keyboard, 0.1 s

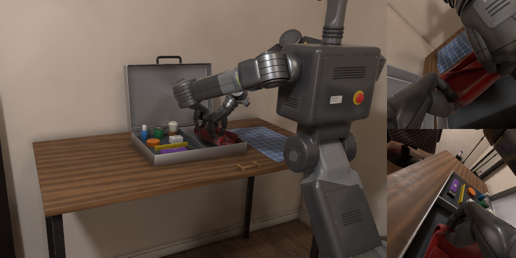R 124 495 1462, 2 100 1, -93 2 -37, 6, tips 12 33 124, 23 54 125, 6 54 124, -10 43 56, -22 41 51. L 53 496 1603, 0 100 0, -85 0 -52, 5, tips 15 -31 126, 23 -50 125, 6 -51 125, -10 -43 56, -22 -42 51. Base. Camera 560, 1 30 95, 100 -4 0

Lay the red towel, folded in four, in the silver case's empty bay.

R> a7 f4 s3 x6 L> a7 f5 s3 x5
